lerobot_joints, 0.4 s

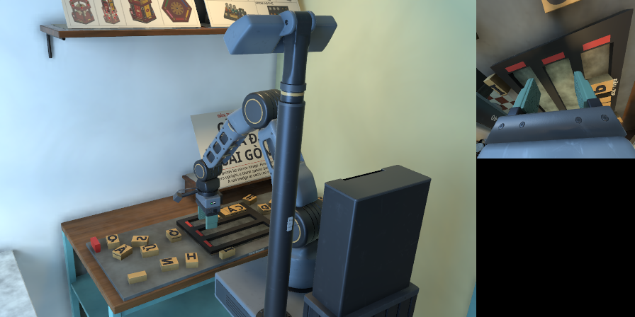R joints -12 23 119 -1 37 -71, 442 79 75, 1 -1 -100, 99 -11 1, 60. Torso joints 489. Base. Camera -711 695 790, 79 -50 -35, -52 -85 4
{"j1.pos": -12.0, "j2.pos": 23.0, "j3.pos": 119.4, "j4.pos": -1.1, "j5.pos": 37.4, "j6.pos": -70.6, "grip.pos": 64, "t1.pos": 489.4, "forward.pos": 0.0, "left.pos": 0.0, "turn_left.pos": 0.0}

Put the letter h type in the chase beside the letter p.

{"j1.pos": -29.3, "j2.pos": 16.4, "j3.pos": 131.0, "j4.pos": -0.1, "j5.pos": 32.6, "j6.pos": -43.4, "grip.pos": 64, "t1.pos": 489.3, "forward.pos": 0.2, "left.pos": 0.0, "turn_left.pos": 0.0}
